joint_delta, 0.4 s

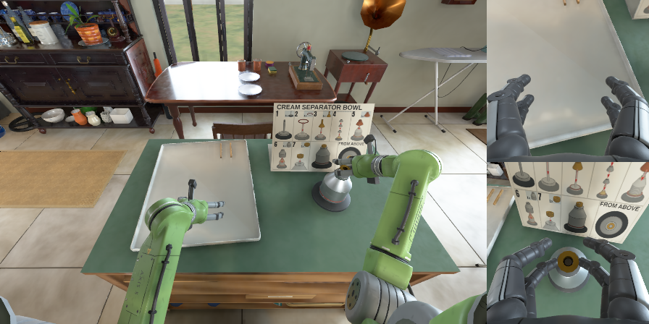R joints 30 -21 88 53 60 -101 85, 594 -360 181, 69 15 -71, 21 -98 0, 47, tips 19 -32 147, 18 31 146, -18 24 145, -18 -23 145. L joints -9 -63 86 89 26 -88 116, 479 137 98, 61 -9 -78, -14 -99 0, 116, tips 19 66 147, 18 -66 147, -18 -66 147, -18 66 146. Torso joints 723. Base. Camera 114 -1 692, 70 0 -72, 0 -100 0

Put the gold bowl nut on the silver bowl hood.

R501500502500501498501504t500499500i500502500m500501499r500499499 L500500500500500500500501t500500500i500500500m500500500r500500501 B500500500
